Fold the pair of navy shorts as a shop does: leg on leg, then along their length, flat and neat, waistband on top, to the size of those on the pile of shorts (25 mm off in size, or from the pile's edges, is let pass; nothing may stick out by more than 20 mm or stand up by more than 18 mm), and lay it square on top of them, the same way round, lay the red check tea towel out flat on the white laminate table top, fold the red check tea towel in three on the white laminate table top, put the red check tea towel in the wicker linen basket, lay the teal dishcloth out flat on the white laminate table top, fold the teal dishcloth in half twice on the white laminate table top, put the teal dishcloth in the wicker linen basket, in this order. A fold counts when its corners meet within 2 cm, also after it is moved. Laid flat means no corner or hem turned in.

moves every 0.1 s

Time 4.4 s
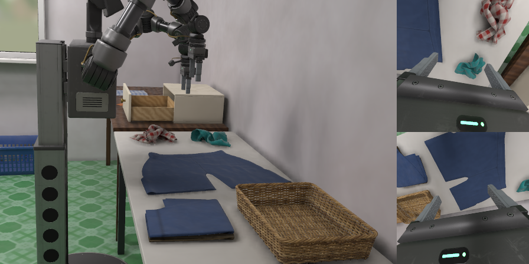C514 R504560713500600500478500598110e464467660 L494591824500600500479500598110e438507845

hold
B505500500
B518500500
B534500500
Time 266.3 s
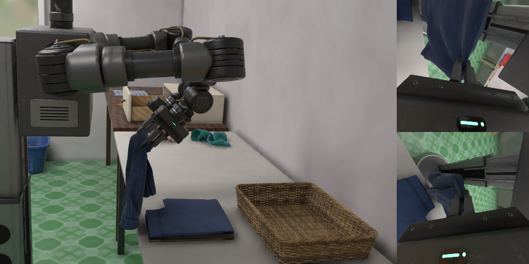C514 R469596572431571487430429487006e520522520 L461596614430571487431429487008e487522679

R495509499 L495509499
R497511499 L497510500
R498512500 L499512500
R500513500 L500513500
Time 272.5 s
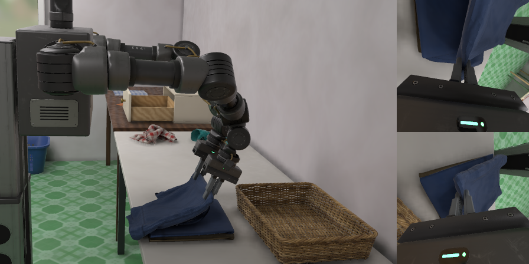C514 R519636581462592493409461484006e517535542 L511636624462592493409461483008e494535658

R509510502501499496500 L509510502501500496500
R508509502501500496500 L509509502501500496500
R507508502501500496500e500508499 L508508502500500496500
R507507501501500496500e501508498 L506507501500500497500
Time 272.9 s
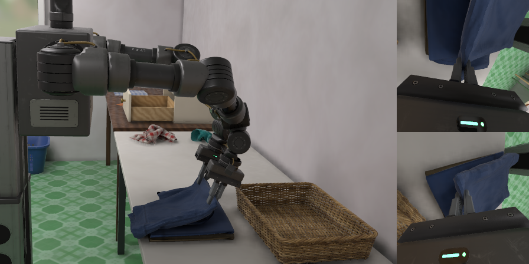C514 R523641582467594494407467483006e517538543 L515641625467594494407467483008e495538657

R506507501e499507500 L505506501501500498500
R505505500500500498500e499505501 L505505501501500498500e499508500
R502503500500500498500 L503503501e499507502
L501501501e499503502
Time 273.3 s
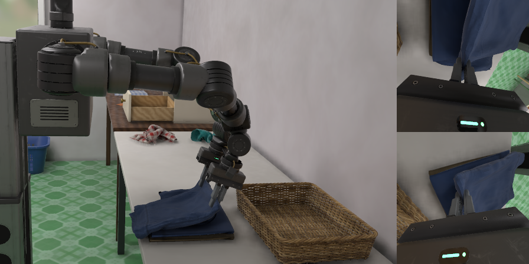C514 R524643583470595494406469483006e517540543 L517643625469595494407468483008e494540657

L499500500500500499500e500498502
Le501499502
hold
hold
hold
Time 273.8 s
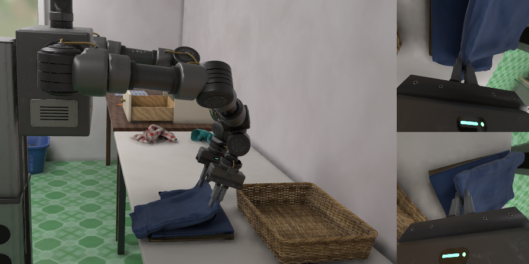C514 R524643583470595494406469483006e517540543 L516643625470595494406469483008e494540657

hold
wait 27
R501500500 L501500500
R502501500 L502501500
R504503500 L504503500
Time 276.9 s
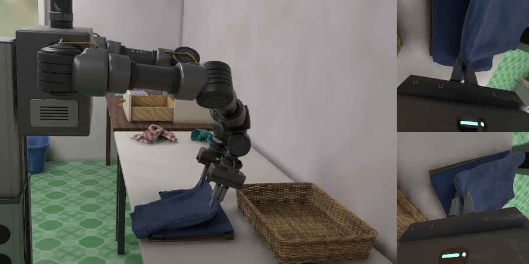C514 R525643583470595494406469483006e516541543 L517643625470595494406469483008e494541657

R506505501500500499500 L506505501
R507506501 L507506501501500499500
R508507501 L508507501
R509508501500500499500 L508508501500500498500
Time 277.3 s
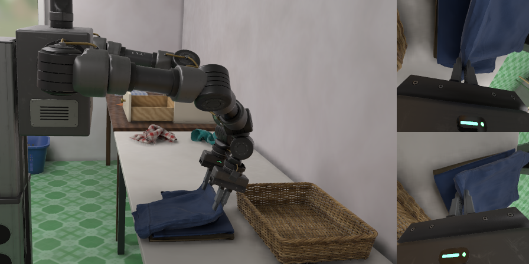C514 R528646583470595494406470483006e515543545 L520646625470595495406470483008e495543654

R509509501501500498500 L509510501
R508510501e498514504 L508511502500500498500
R508511501500500498500e496516505 L508510501501500498500e499513492
R507511501500500498500e495514506 L508510501501500498500e499514493
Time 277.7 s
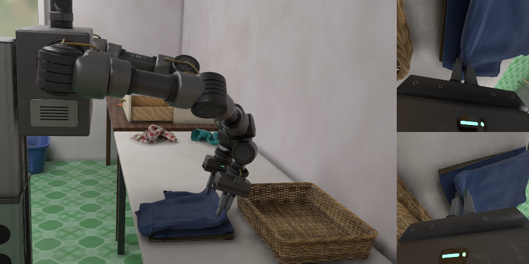C514 R531650583472596495406472483006e514549548 L523650625472596495406472483008e494547651

R507510501500500498500e495510505 L506510501501500498500
R506508501500500498500e495511504 L505509501
R504507501500499498500e496508503 L504507501500500498500
R503506500 L504506501
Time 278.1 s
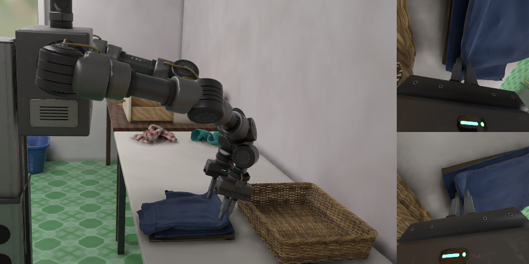C514 R533654583474596495405474482007e512553550 L525654626474597495405474483008e494551648

R502504500500500499500
hold
hold
L501501500
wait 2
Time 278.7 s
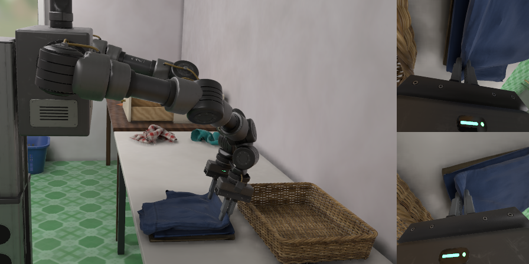C514 R533654584474597495405474483007e512554551 L526654626475597495405474483008e494552648

R499500500 L499500500
R497500499500500500500 L497500499500500501500
R496500498500500501500 L495500499
R495500498500500502500 L494500498500500502500
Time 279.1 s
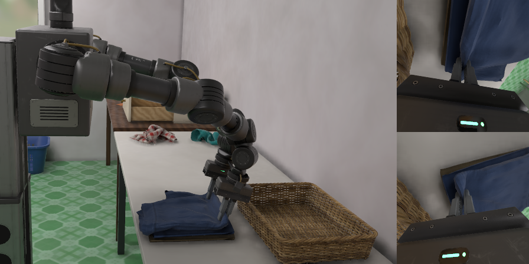C514 R532654583474596495405473483006e512553549 L524654626474596495405473483008e494552648

R494500499 L494500499
R494500499500500501500 L495500499500500501500
L497500499
hold
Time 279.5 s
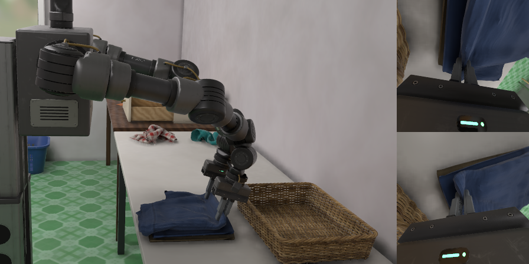C514 R530654583472596495406472483006e513553548 L523654625472596495406472482008e494551649

hold
hold
R501501500500500500508 L501501500500500500506
R503501500500500499517 L502500501500500499515
R504500500500500497500 L504500501501500497500
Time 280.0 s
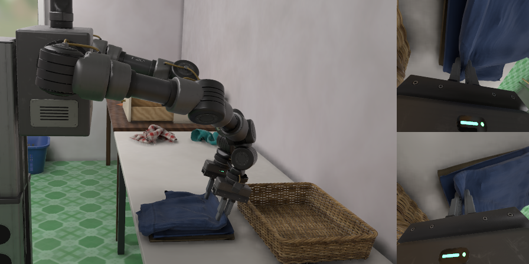C514 R531654583473596495405472483015e513553549 L523654625473596495405472482018e494551649

R506500501501500495522 L506500501501500496519
R506499502501500495500 L506500501501500495500
R505499501501500495508 L506499501501500495508
R505499501501500495500 L505498501501500495500
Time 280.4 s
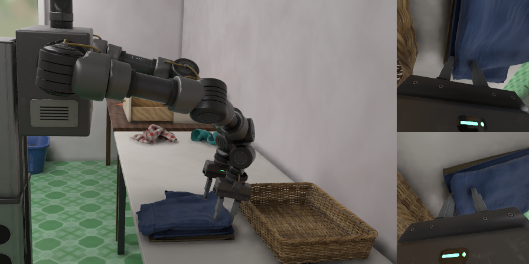C514 R533654583479598496404479482039e514552546 L525654626479598496404478482039e494550651

R506499501501500495507 L505498501501500495507
R505498501501500496500 L505498501501500495500
R505498501501500496500 L505498501500500496500
L503499500500500498500
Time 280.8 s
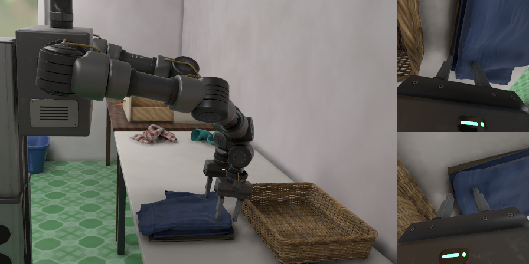C514 R536653584486599497403486482046e515551543 L528653626486599497403486482046e494549654

L501500500500500499500
hold
hold
R500491500500500498500 L500491500500500499500e499495507
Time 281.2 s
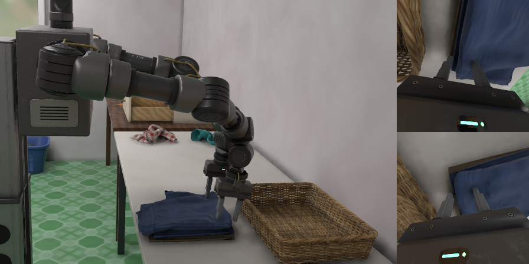C514 R536653584486599497403486482046e515551543 L528653626486599497403486482046e494549655

R500482500500500497500 L500482500501500497500e500488512
R500476500501500496500 L500476500501500496500
R499477500501499495500 L499477500501500495500
R500482500503499493500 L500482500500500492500
